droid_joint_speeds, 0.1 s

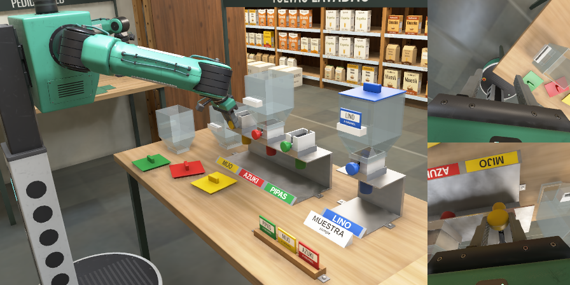R joints 70 43 -92 103 50 -67 68, 630 -197 181, 40 2 -92, -1 100 1, 36. L joints 73 77 -70 129 89 -95 -101, 424 360 361, 0 1 -100, 46 -89 0, 60. Torso joints 742. Base. Camera -245 -1495 710, 48 80 -36, 84 -54 -8

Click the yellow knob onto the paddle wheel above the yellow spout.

[0.01, -0.05, 0.01, -0.13, 0.03, 0.01, -0.07, 0.76, 0.00, -0.02, -0.01, -0.03, -0.01, 0.00, -0.01, 0.46, 0.000, -0.004, 0.000, -0.01]
